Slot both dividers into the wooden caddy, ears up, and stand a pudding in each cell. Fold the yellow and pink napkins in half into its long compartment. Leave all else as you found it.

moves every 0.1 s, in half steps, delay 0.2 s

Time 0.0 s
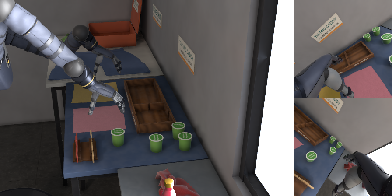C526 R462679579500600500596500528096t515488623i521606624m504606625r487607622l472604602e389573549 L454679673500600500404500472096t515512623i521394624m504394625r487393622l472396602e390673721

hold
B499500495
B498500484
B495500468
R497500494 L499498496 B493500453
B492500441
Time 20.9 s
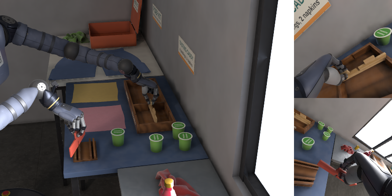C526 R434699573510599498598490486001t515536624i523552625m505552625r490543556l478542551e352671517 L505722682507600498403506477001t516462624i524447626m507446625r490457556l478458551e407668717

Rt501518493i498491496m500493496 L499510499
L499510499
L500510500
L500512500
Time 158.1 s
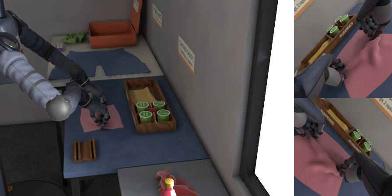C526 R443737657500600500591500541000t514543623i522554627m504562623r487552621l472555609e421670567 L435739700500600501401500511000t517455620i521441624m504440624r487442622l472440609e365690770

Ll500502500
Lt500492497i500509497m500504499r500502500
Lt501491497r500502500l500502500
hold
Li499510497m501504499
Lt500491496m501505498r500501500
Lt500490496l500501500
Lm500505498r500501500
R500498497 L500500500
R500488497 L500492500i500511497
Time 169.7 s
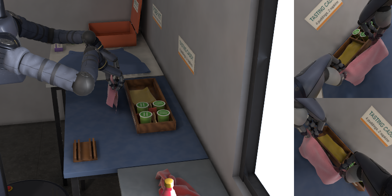C526 R461706693501600501591499541000t514543623i522554627m504563624r487552621l472555609e439660599 L453706736502600500400502509000t517456621i521442625m504443624r487447622l472445609e364670786

R559518543 L556516546500500494500
R562526526503500494500 L561524527501500493500e527502485
R564530516504500493500 L562528518501500493500
R564532510504500493500e497506517 L562528512499500493500
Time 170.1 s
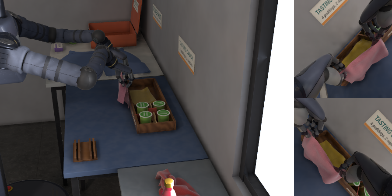C526 R473709706504600501591496542000t514543623i522554627m504563624r487552621l472555609e439660613 L465709749505600499401505509000t517456621i521442625m504443624r487447622l472445609e365669786

R561532508504500493500e498504521 L561532510499500493500
R557530506504500493500 L554530509501498493500
R548530506503500494500 L547528505500498494500
R542530503503500494500 L542528503500500494500
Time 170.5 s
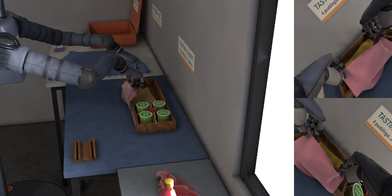C526 R487716709508600504590491542000t514543623i522554627m504563624r487552621l472555609e439662618 L479716753510600499401510509000t517456621i521442625m504443624r487447622l472445609e373670781

R540530503503500494500 L541530505500500494500
R540530503503500494500 L540530506500500494500
R538530505503500494500 L537528506500500494500
R535528505 L534524506500500494500
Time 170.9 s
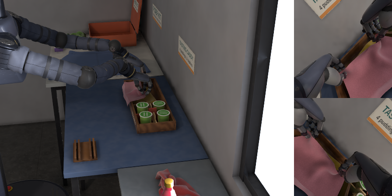C526 R497722711512599506590487542000t514543623i522554627m504563624r487552621l472555609e437664624 L489723754513599498401513509000t517456621i521442625m504443624r487447622l472445609e380672774

R530522504501500496500 L531522506
R527518504 L530520504500500497500
R527518504500500497500 L525518503500500497500
R524516504 L523516503
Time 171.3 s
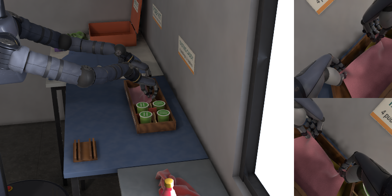C526 R504728712514599507590484542000t514543623i522554627m504563624r487552621l472555609e435666630 L497728756516599498402516509000t517456621i521442625m504443624r487447622l472445609e386673767

R520512503 L520512503
R510506501501500499500 L511506503
L503502500501500499500
hold
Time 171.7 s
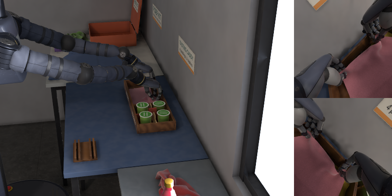C526 R509732713515599507589484542000t514543623i522554627m504563624r487552621l472555609e432666638 L501731756517599498402517509000t517456621i521442625m504443624r487447622l472445609e392672761

hold
hold
L500500500
R501500499
hold
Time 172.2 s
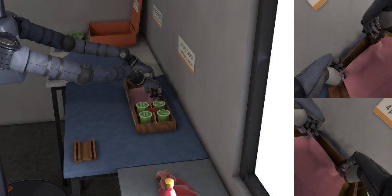C526 R509732713515599507589483542000t514543623i522554627m504563624r487552621l472555609e432666638 L502732756517598498402517509000t517456621i521442625m504443624r487447622l472445609e392672761

hold
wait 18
Rt503516493i498484494 Lt501489496m500504499
Rt503507497i499492497m500499500r500504500l500504500 Lt500497499i499505498m500500499r500496500l500496501
Rt502493501i499505499m500502501r500508500l500508500 Lt499509502i500497500m500495501r500492500l499492501
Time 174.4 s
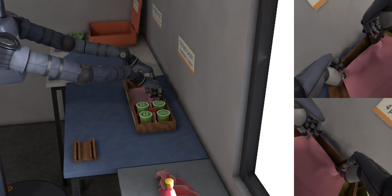C526 R509732713515599507589483542000t514543623i522554627m504563624r487552621l472555609e432666638 L502732756517598498402517509000t517456621i521442625m504443624r487447622l472445609e392672761

Rt501486501i499512500m500503501r500512500l500511500 Lt499515503i500493500m500492501r500490500l500491500
Rt501485502i499514500l500509500 Lt499516503i500492501m500493501r500491500l500493500
Rt500490501i499509499r500506500 Lt499509501i500495500l501495500
Rt500497500i499502499 Ll501497500
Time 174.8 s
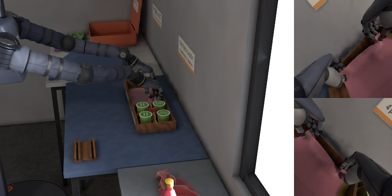C526 R509732713515599507589483542014t515534624i522561626m504565625r487562621l472564609e432666638 L502732756517598498402517509014t516466624i521437625m504437625r487438622l472436609e392672761

hold
R500496500i500499500 L500496500
R500488500 L500488500
R499478499 L499476501
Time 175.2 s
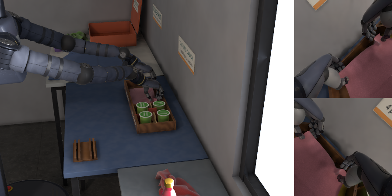C526 R509732713515599507589483542022t515528624i521566625m504565625r487566621l472567609e432666638 L502732756517598498402517509022t515472624i521434625m504435625r487434622l473433609e392672761

R497466500 L497466500
R494458500 L494460500
R487456498499500501500e517478475 L487454498500498503500
R483458497497500503500 L482456498
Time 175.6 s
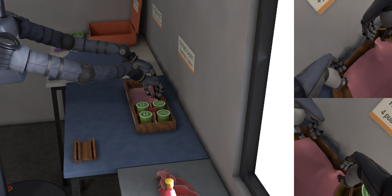C526 R509726713515599507589483542022t515528624i521565625m504565625r487566621l472567609e434664635 L501726756517598498402517509023t515472624i521434625m504434625r487434622l473433609e391671763

R483466497499500504500 L483466497500500503500
R489478497 L487480498499500504500
R494490500 L496490499500500503500
hold
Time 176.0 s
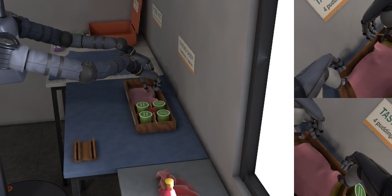C526 R506717712514599506590485542022t515528624i521565625m504565625r487566621l472567609e437661630 L498718756515599499402515508023t515472624i521434625m504434625r487434622l473433609e388669768

hold
hold
R494498489499502501500t500493500i500507500m500506500r500507500l501507500 L493498501t500506500i500494500m500493500r500493500l500493500
R490494473t500485500i500515500m500514500r500511500l500513500 L484496501500498500500t500515500i500485500m500486500r500486500l500487500
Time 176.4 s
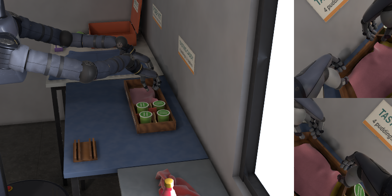C526 R505717712513599506590485542022t515528624i521565625m504565625r487566621l472567609e437660629 L498717756514599499401514508023t515472624i521434625m504434625r487434622l473433609e388669769

R483490452499502501500t500478500i500522500m500520500r500518501l500522499 L473492501500496503500t500522500i500478500m500480500r500479500l500481500e480496525
R475486432500504503500t500481500i500519500m500517500r500515501l500519498 L462486501500494503500t500520500i500481500m500483500l500484499
R468482416499506504500t500488500m500512500r500514500e506494404 L448482504500490503500t500512500m500488500r500488500
R465480408497506506500e501488398 L436482507499490504500l500496499
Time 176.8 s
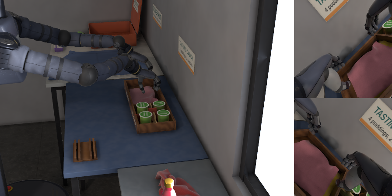C526 R502715705512599505591487540058t515511624i521584626m504582625r487581622l472587609e439660622 L493716756513599499401513506058t515490624i521416625m504417626r487416622l472415610e385669772

R465478405499504507500e495490401 L432480508499490507500l500497499
R463480405499504507500e490488404 L429478508499488507500l500497499
R464480404497506506500e484484407 L428478506500488506500
R465480405497506506500e478482409 L428478506500488506500
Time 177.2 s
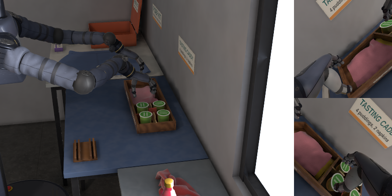C526 R495711684509600504593490537074t515502624i521591625m504591625r487591622l472593608e439659600 L479711757510599500401510498074t515498624i521409625m504409626r487408622l472408608e375668781

R465478405500506506500e472484412 L428480506499488507500
R465478405499506504500e467480412 L429480508499488507500
R464480404497504506500e463476416 L431480506499490507500
R464480404499504507500e457476419 L431478506500490506500
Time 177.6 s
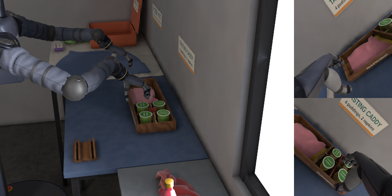C526 R488707665507600503594493533074t515502624i521591625m504591625r487591622l472593608e434656579 L465707759507600500401507489074t515498624i521409625m504409626r487408622l472406608e363666788

R465482405499506507500e453476423 L429480508500488506500
R465480408497506506500e448470425 L433480507499488507500
R468482413497504506500 L443484505499492507500
R472484423499504504500 L456488504499494504500
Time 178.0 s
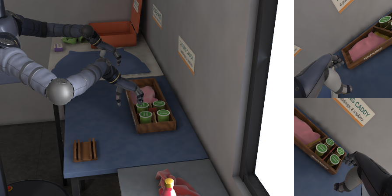C526 R480702642503600501596497528074t515502624i521591625m504591625r487591622l472593608e425651561 L447702760503600500402503479074t515498624i521409625m504409626r487408622l472406608e352662794

R481488446499504504500 L472490503500496503500
R488494467 L483494503500496503500
R496498487
R500500497
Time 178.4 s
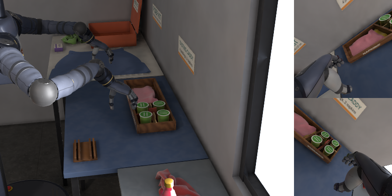C526 R474699627500600500597500526074t515502624i521591625m504591625r487591622l472593608e414645549 L438699761500600500403500475074t515498624i521409625m504409626r487408622l472406608e345659797

hold
hold
hold
hold
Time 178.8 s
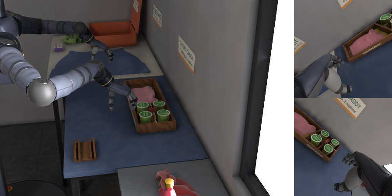C526 R474699626500600500597500526074t515502624i521591625m504591625r487591622l472593608e413645547 L438699761500600500403500474074t515498624i521409625m504409626r487408622l472406608e345659797

hold
hold
hold
hold
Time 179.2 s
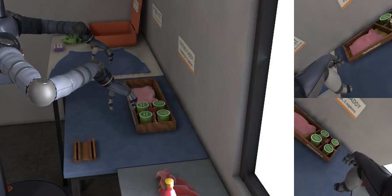C526 R474699626500600500597500526074t515502624i521591625m504591625r487591622l472593608e413645547 L438699761500600500403500474074t515498624i521409625m504409626r487408622l472406608e345659797

hold
hold
hold
hold
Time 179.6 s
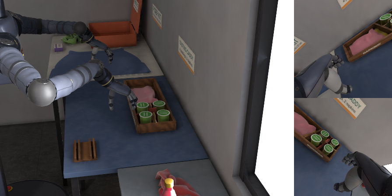C526 R474699626500600499597500526074t515502624i521591625m504591625r487591622l472593608e413645547 L438699761500600500403500474074t515498624i521409625m504409626r487408622l472406608e345659797

done
